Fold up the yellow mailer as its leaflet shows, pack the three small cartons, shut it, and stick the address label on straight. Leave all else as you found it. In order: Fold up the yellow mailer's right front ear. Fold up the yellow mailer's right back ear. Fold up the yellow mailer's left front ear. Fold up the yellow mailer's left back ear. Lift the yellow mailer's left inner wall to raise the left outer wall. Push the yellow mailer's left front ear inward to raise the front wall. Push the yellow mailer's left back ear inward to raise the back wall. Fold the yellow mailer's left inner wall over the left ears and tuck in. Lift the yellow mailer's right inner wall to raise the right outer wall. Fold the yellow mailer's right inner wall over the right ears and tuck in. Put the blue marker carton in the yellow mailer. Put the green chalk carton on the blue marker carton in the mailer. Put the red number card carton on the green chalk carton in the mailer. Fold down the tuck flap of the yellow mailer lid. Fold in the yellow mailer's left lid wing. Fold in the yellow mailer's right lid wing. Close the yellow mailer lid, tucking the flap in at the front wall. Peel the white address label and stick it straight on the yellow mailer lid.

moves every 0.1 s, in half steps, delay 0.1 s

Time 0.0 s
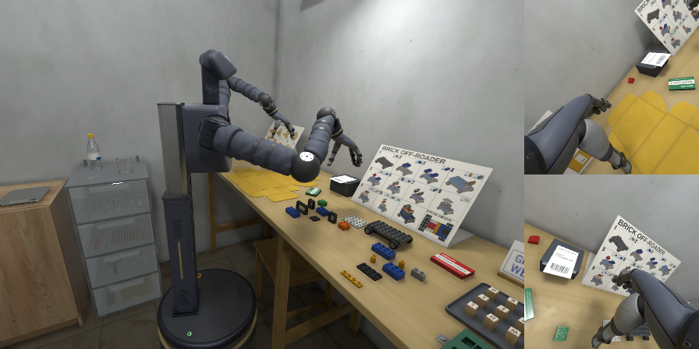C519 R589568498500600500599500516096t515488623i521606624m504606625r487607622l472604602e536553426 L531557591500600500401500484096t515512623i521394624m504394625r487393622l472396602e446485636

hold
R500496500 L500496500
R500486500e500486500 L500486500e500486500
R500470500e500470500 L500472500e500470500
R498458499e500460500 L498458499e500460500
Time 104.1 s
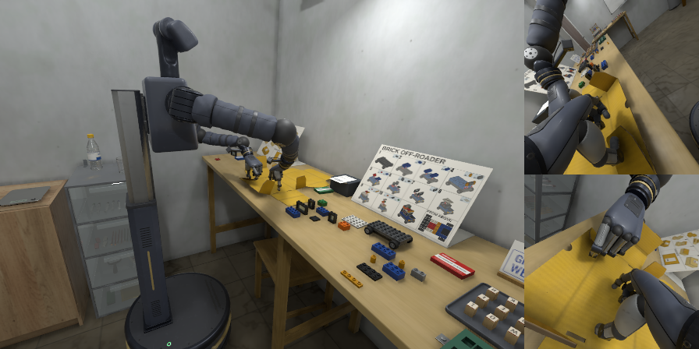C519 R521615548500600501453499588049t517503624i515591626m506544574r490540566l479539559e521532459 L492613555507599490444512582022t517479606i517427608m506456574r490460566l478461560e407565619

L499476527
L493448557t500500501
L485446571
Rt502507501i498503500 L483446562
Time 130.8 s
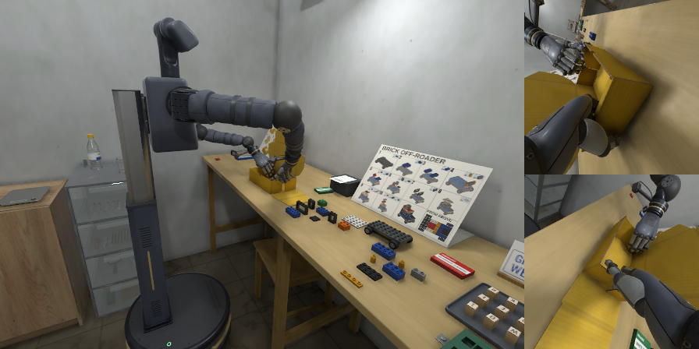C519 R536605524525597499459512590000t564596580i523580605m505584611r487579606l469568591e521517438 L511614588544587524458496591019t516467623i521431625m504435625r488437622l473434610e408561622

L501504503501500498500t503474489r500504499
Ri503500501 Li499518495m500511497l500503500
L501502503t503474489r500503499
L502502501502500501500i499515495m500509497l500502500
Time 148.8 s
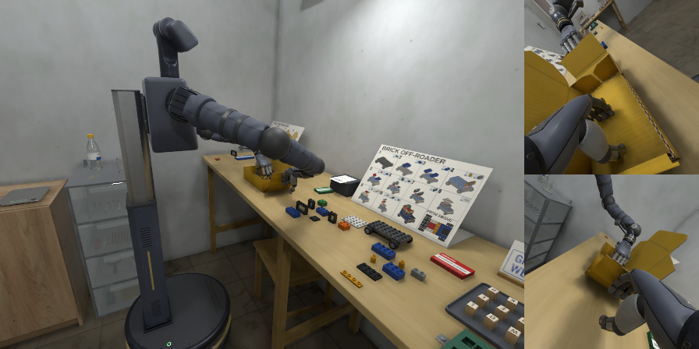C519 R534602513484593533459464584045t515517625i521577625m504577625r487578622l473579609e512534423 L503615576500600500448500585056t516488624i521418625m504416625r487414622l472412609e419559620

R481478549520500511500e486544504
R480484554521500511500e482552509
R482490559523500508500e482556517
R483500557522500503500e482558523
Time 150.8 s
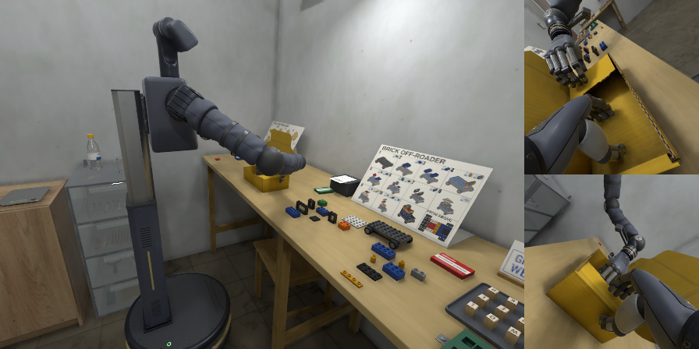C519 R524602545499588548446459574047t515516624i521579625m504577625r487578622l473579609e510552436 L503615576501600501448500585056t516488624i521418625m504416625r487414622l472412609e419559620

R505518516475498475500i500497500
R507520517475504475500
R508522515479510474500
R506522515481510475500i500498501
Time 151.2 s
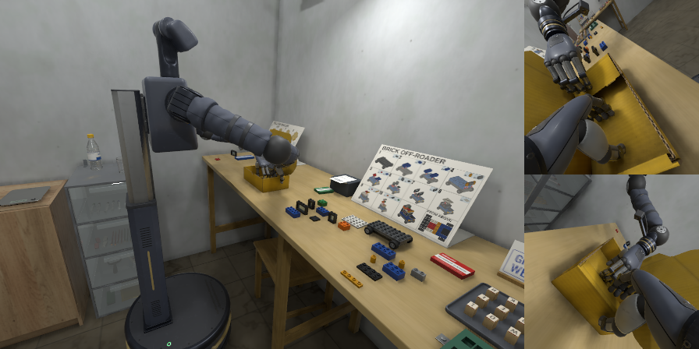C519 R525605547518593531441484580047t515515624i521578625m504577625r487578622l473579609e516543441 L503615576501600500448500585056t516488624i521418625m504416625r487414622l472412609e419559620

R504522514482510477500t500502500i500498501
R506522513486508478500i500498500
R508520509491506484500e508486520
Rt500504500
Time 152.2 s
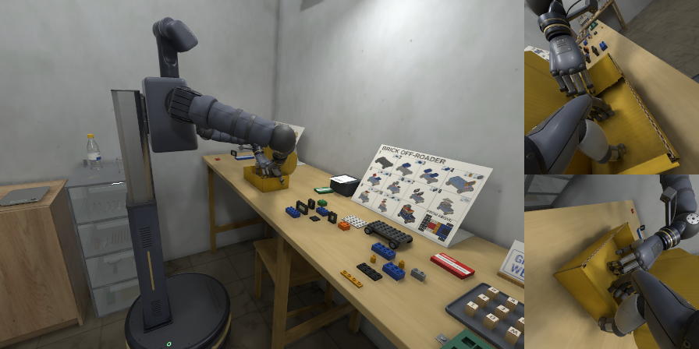C519 R526608548537591519447504584047t515514625i521576626m504576625r487577622l472578609e520536447 L503615576501600501448500585056t516488624i521418625m504416625r487414622l472412609e419560620

R513522500503500497500m500494500r500494500l500495500
R513520498503500497500m500494500r500494500
R513516498501500496500m500494500r500494500l500495500
R511514499501500496500t500509499i500496500m500498499r500499500
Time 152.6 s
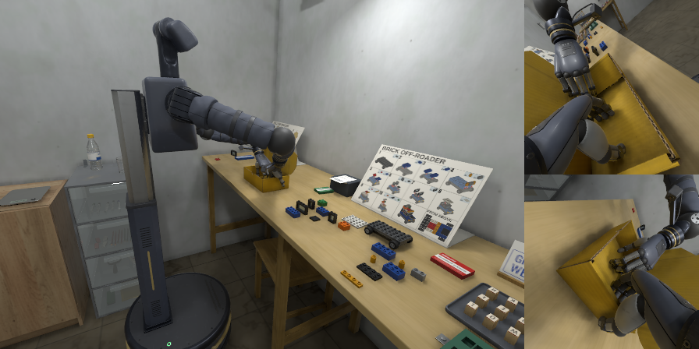C519 R527611548540589522446503584043t515515625i521576626m504570626r487568622l472572609e519538446 L503615576501600501448500585056t516488624i521418625m504416625r487414622l472412609e419559620

R509512499501500496500
R510510497501500496500i500497499
R509508499t500507499i500494499m500496499r500498500l500497500
R509508499501502498500t501506499i500493499m500495499
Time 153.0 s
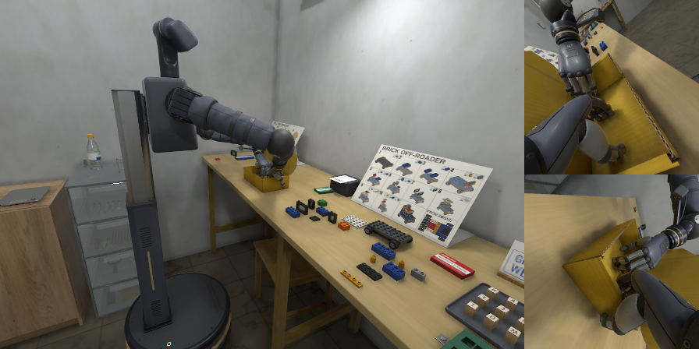C519 R528612547543587523446504584034t515522624i521574625m504568625r487567622l472569609e518539444 L503615576501600501448500585056t516488624i521418625m504416625r487414622l472412609e419559620

R511508499501502498500t501506499i500492499m500494499l500497500
R509508499501500498500t501507499i500493499m500494499r500498500l500498500
R508506501t501508499i499494499m500494499r500497500l500497500
R509506499501500498500t501509499i499493499
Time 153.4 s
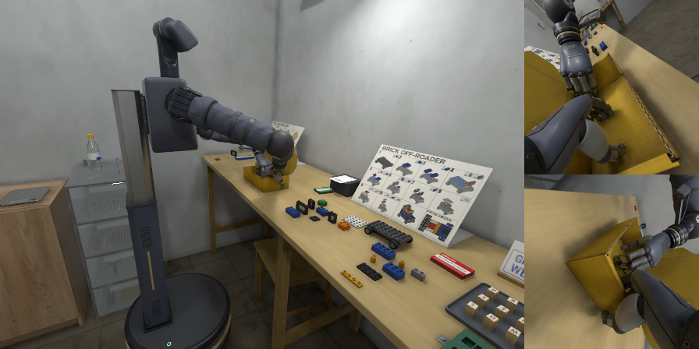C519 R529613546544586524447504585025t515527623i521569625m504565625r487564622l472566609e518539443 L503615576501600500448500585056t516488624i521418625m504416625r487414622l472412609e419559620

R510506497t501510498i500491498m500493498r500497500l500498500
Rt501511497i500490498m500492497l500498500
R509508499t501511497i500489498m501491497r500498500
R510508497500500500500t501512497i499488497m501490497
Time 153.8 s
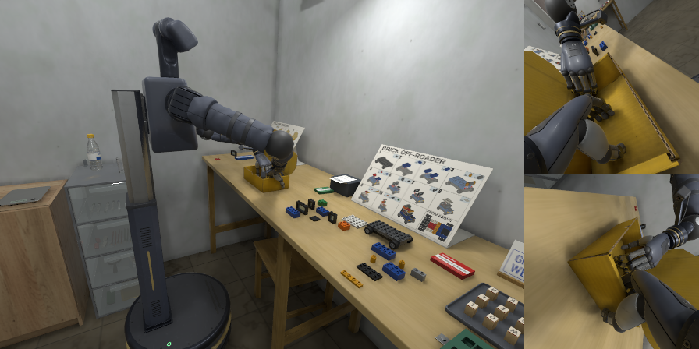C519 R529613545545586525447504585022t515529623i521569625m504564625r487561622l472563609e518540442 L503615576501600500448500585056t516488624i521417625m504416625r487414622l472412609e419559620

Rt501513496
Rt501514496i499487497r500499499
Rt501515496m500489496
Rt501516495i500486496
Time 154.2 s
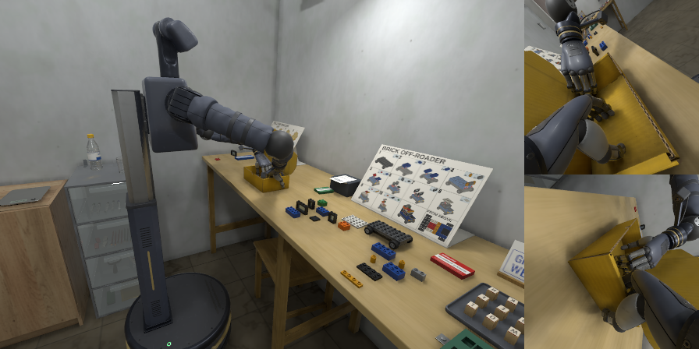C519 R529613545545585526446503584022t515530623i521568625m504564626r487560622l472562609e518540442 L503615576501600501448500585056t516488624i521417625m504416625r487414622l472412609e419559620

hold
Rt502518494i500485496
hold
Rt502520493i500485495m501488495
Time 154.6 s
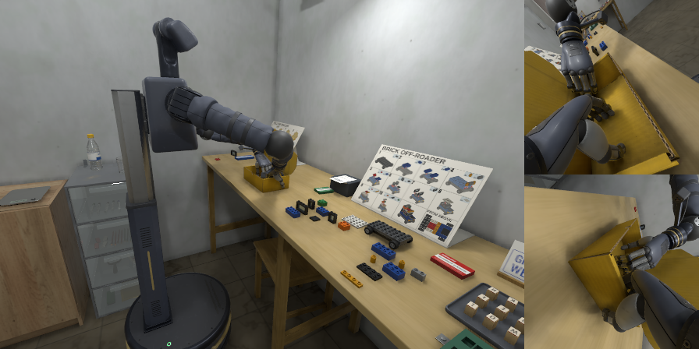C519 R529613545545585526446503584020t515530623i521567625m504564626r487560621l472562609e518540442 L503615576501600501448500585056t516488624i521417625m504416625r487414622l472412609e419559620

hold
Rt502521492i499485495
Rt502518494i499487497m500490497r500498500l500498500
R505504504t501506498i500497499m500497499r500499500l500499500
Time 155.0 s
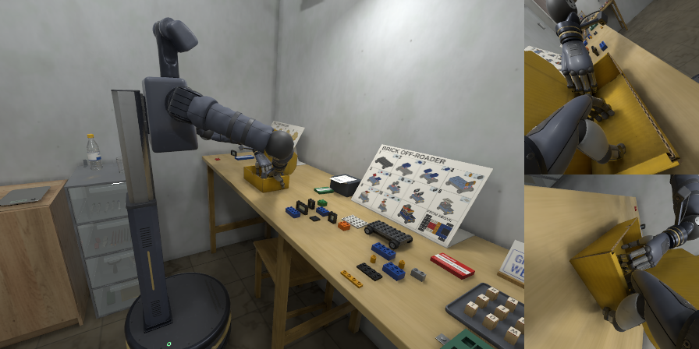C519 R529613545546585525447504585014t515533622i521563624m504561624r487560621l472562609e517540441 L503615576501600500448500585056t516488624i521418625m504416625r487414622l472412609e419559620

R504504508t500497501i501504501m500503501r500501500l500501500
Rt500496500i500505500m500504500r500504500l500504500
R503504510t500495500i500506500m500505500r500505500l500505500
Ri500503500m500504500
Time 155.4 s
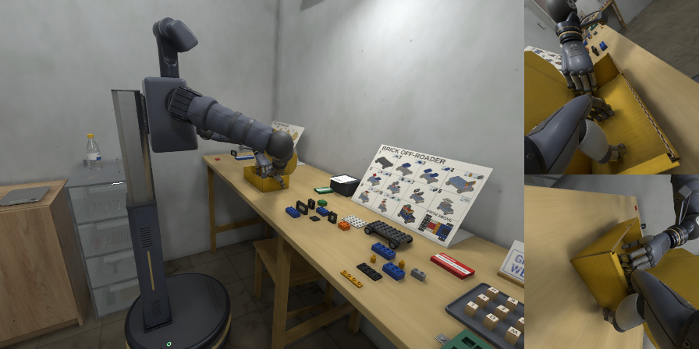C519 R529613545546585525447504585018t515531623i521565625m504562625r487560621l472563609e517540442 L503615576501600500448500586056t516488624i521418625m504416625r487414622l472412609e419559620

R503504510497500501500i500500501
R504506508497500503500i500499500m500503500r500503500l500502500
R504506508499500504500t500499501m500504500r500506500l500506500
R504508508499500504500m500503500
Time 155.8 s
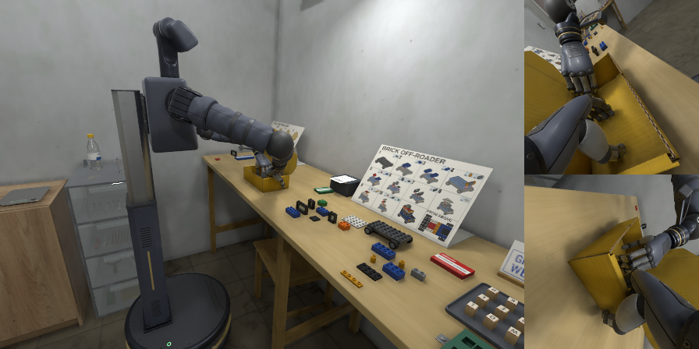C519 R529614546545586524447504585025t515527623i521568625m504566625r487564621l472566609e518540443 L503615576501600500448500586056t516488624i521418625m504416625r487414622l472412609e419559620

R504508508499500504500i500501500
Rt501500500
Rt501501500
R505506504497500501500
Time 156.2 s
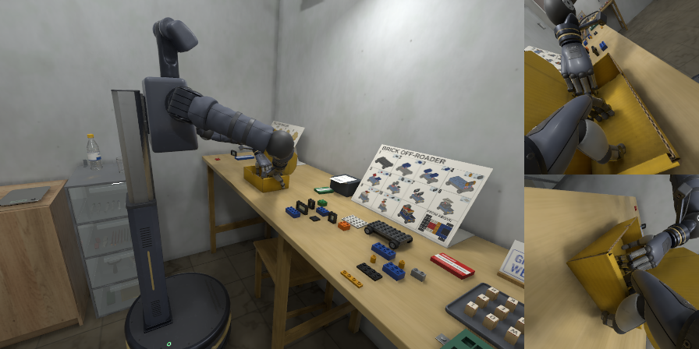C519 R529614546543587524447504585028t515525624i521568624m504569625r487569621l472572609e518540444 L503615576500600500448500585056t516488624i521418625m504416625r487414622l472412609e419559620

Rt501502500
hold
Rt500499501i500500501m500497501r500497500l501496500
R505506504500500500500i500498501m500496501r500495500l501495500
R506506502t500498500m500495500l501494500
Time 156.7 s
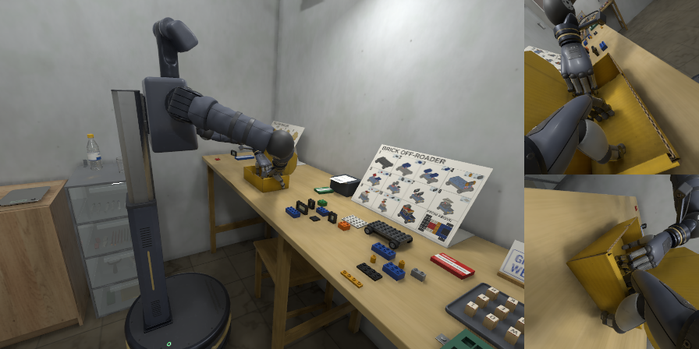C519 R529614546543587523447504585028t515524624i521567625m504568625r487568621l472570609e518539444 L503615576501600500448500585056t516488624i521418625m504416625r487414622l472412609e419559620

R508506501500500500500i500496501m500494500r500495500l500495500
R509508499501500498500i500495500m500494500r500495500l500495500
R509508499i500493500m500495500r500495500l500495500
Ri500492499m500494499r500495500l500494500
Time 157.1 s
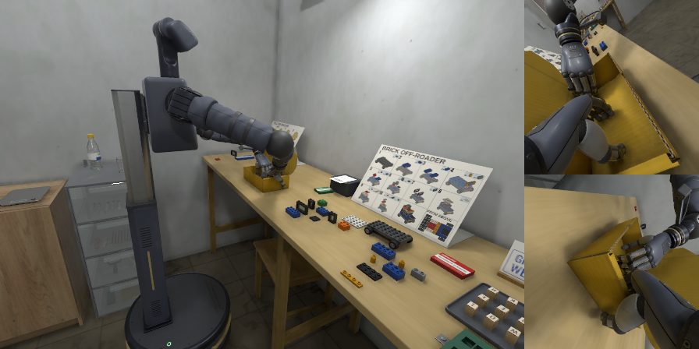C519 R529614546544586524447504584024t515523624i521564626m504561626r487562621l472563609e518540443 L503615576501600500448500585056t516488624i521418625m504416625r487414622l472412609e419559620

R508506501i500493499m500494499r500495500l500494500
R508506501i500493499m500495500r500495500l500494500
R509506499501500498500t501506499i500496498m500499499r500495500
Rt502519495i500490496m501496497
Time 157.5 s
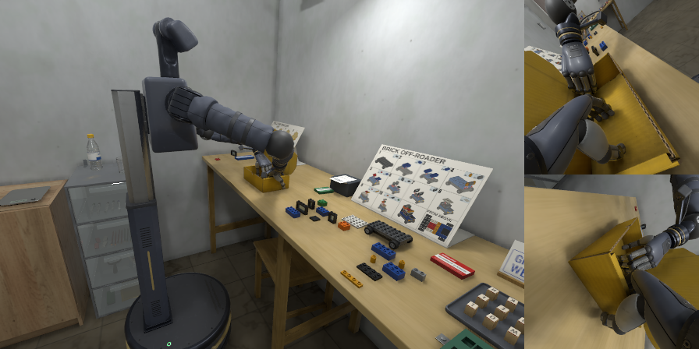C519 R529614546544586525446504584020t515523624i521559626m504556626r487555621l472556610e518540443 L503615576501600500448500585056t516488624i521417625m504416625r487414622l472412609e419559620

Rt503531490i499483493m501493496
R509504499t503530488i499481492m501491495r501495498
Ri499479492m500489496r501494498l500499500
R504502506500500500500t503525490m500490497l500497500
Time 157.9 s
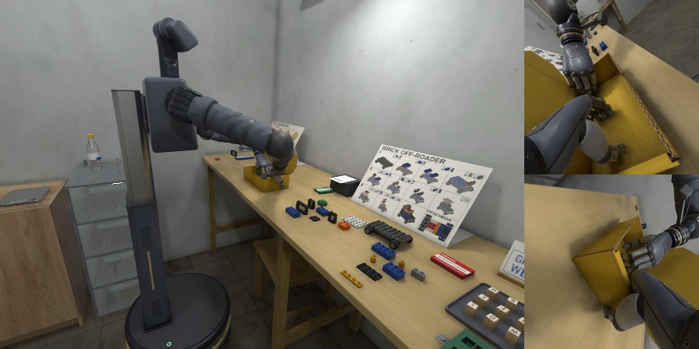C519 R530614544545586525447504584004t515535622i521554624m504554624r487553621l472555609e517540442 L504615576500600500448500586056t516488624i521418625m504416625r487414622l472412609e419559620

Rt503526489i498482492l500496500
Ri496483493
Rt502528488
hold
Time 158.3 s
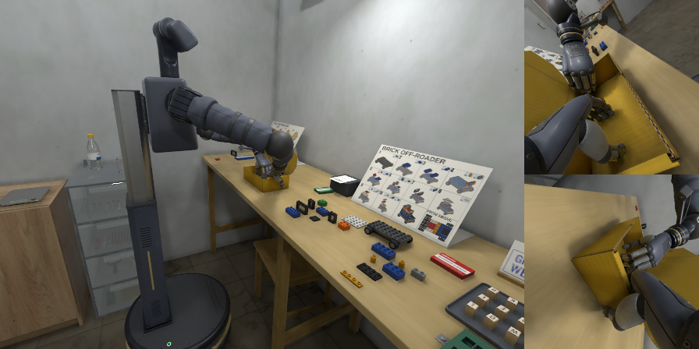C519 R529614545546586525447504584003t516534623i517553624m503552625r488551621l472551610e517540442 L503615576501600501448500586056t516488624i521418625m504416625r487414622l472412609e419559620

hold
R505506504505500491500t503525489i503484493
R503508503510502482500t502522491i503486494m501493496
R504508501511502479500t501520493i503487495m501494497r500497499
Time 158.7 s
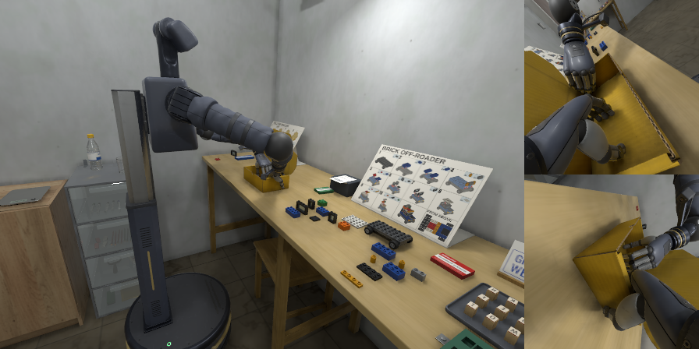C519 R529614545549583527447504584003t516534623i517553625m503552625r488551621l472551610e517541441 L503615576500600500448500585056t516488624i521418625m504416625r487414622l472412609e419559620

R504510501511500480500t501518493i503488495
R504514501507500485500t501517494i501489495
R504518501503500491500t500516494i500490496m501494497
R504524501503500492500i499491496m501495497
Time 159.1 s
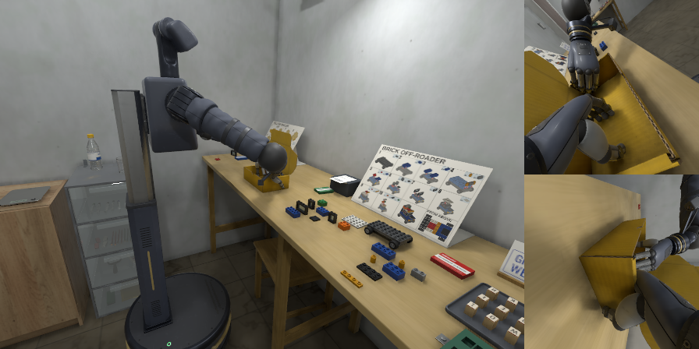C519 R529614545559574532448505585004t517534623i522553625m504552625r487551622l472551610e512548436 L503615576501600501448500585056t516488624i521418625m504416625r487414622l472412609e419559620

R504528499t499516495
R504530499502500494500t501516495
Rm500496498
hold
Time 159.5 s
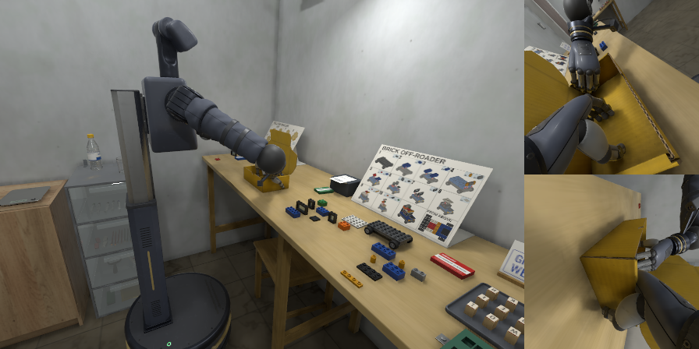C519 R529614545560573532448505585004t516533623i522552625m504552625r487551621l472551610e511550436 L503615576501600501448500585056t515488624i521417625m504416625r487414622l472412609e419559620

hold
hold
R506528500e492522493 L494542506e491514501
Re494528492 Le490522505
Re494534487 Le490530505
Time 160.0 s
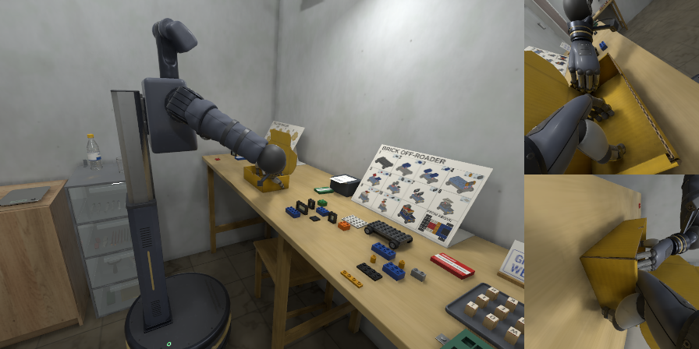C519 R529614545560573532448505585004t516533623i522552625m504552625r487551621l472551610e512550436 L503615576501600501448500585056t515488624i521418625m504416625r487414622l472412609e419560620

Re494538487 Le490534503
Re494538487 Le490534503
Re493536489 L496544507e490532503
Le489528501
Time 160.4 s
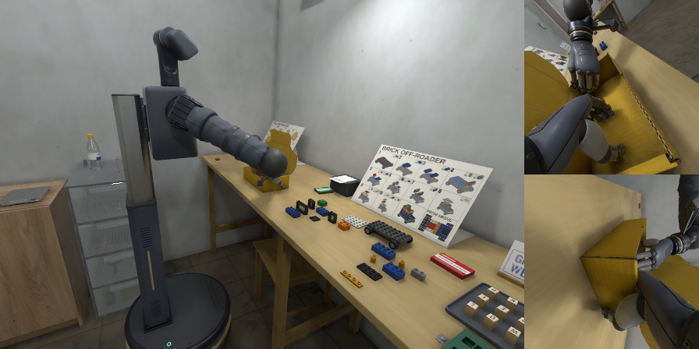C519 R529614545560573532448505585004t516533623i522552625m504552625r487550621l472551610e513553435 L503615576501600501448500585056t515488624i521418625m504416625r487414622l472412609e419564622

R506530500
hold
Rt500516495
hold
hold
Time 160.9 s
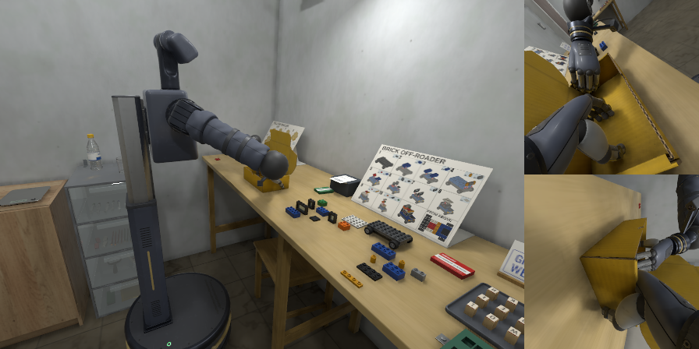C519 R529614545560573532448505585004t516532623i522552624m504552625r487550621l472551610e514555435 L503615575501600501448500585056t515488624i521418625m504416625r487414622l472412609e419565623

R505524497501498496500t500511497i499494498m500498499r501498499 L494504504i500497501
R505520497499498497500t500503499i500498499m500499499r500499500 L491464501496500501500t500506501i500494501m500496501r500497500l500498499
R505516497499500497500t500499500i500501500m500501500r500501500l500501500 L494420498492498497500t500510500i501491500m500492500r500492500l500493498
R503510497499500502500t500498500i500503500m500503500r500503500l500503500 L488398498493494496500t500511500i500490500m500489500r500490500l500492497
R498490493494500513500t500497500i500505500m500504500r500504500l500504500 L475408519497486497500l500495498
